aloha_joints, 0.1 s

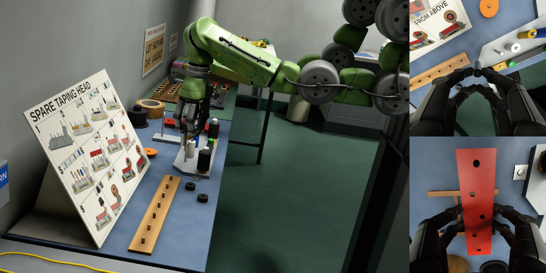R joints 8 12 37 49 138 123 40, 571 -263 20, -1 0 -100, 1 100 0, 51, tips 18 -33 146, 18 34 146, -18 34 147, -18 -33 146. L joints -8 -8 83 34 126 139 -163, 529 135 143, 0 1 -100, -46 -89 -1, 10, tips 18 12 146, 18 -14 146, -18 -7 146, -18 4 147. Torso joints 781. Base. Camera 416 1180 525, 7 -93 -35, -98 -12 13
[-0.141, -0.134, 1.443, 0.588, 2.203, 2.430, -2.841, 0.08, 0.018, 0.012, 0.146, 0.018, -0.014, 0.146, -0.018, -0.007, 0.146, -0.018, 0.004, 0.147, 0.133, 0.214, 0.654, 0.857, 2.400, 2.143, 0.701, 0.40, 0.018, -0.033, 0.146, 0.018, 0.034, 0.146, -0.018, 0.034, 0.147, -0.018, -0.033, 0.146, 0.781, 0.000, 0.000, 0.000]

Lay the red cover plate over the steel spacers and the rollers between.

[-0.228, -0.095, 1.425, 0.562, 2.217, 2.423, -2.872, 0.00, 0.018, 0.001, 0.142, 0.018, 0.002, 0.140, -0.018, 0.009, 0.139, -0.018, -0.013, 0.138, 0.133, 0.213, 0.654, 0.858, 2.400, 2.144, 0.701, 0.28, 0.018, -0.021, 0.144, 0.018, 0.016, 0.143, -0.018, 0.016, 0.143, -0.018, -0.016, 0.143, 0.781, 0.000, 0.000, 0.000]
